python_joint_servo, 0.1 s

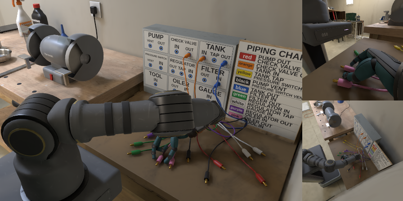R joints 55 83 54 72 -30 103 -84, 345 -101 11, -70 -9 -70, -18 98 6, 16, tips 15 20 105, 13 60 105, 6 36 62. Torso joints 545. Base. Camera -118 -407 550, 69 51 -51, 59 -81 -1
arm.servo_j([0.964, 1.453, 0.948, 1.258, -0.532, 1.800, -1.460])
arm.gripper.move(0.016)
arm.move_thumb(0.015, 0.020, 0.105)
arm.move_index(0.013, 0.060, 0.105)
arm.move_middle(0.006, 0.036, 0.062)
torso.move(0.545)
base.move(0.000, 0.000, 0.000)

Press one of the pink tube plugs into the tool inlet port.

arm.servo_j([0.965, 1.458, 0.945, 1.259, -0.534, 1.795, -1.463])
arm.gripper.move(0.017)
arm.move_thumb(0.010, 0.019, 0.104)
arm.move_middle(0.006, 0.037, 0.061)
